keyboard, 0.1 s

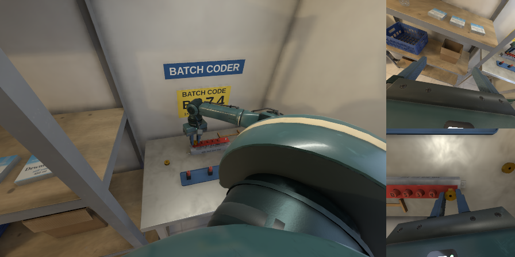R 10 519 533, 0 100 0, -90 0 -43, 25. L -436 245 -200, -30 49 81, 93 -2 36, 110. Base. Head -49 39. Camera 596, 0 63 78, 100 0 0

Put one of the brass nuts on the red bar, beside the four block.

R> e11 x8
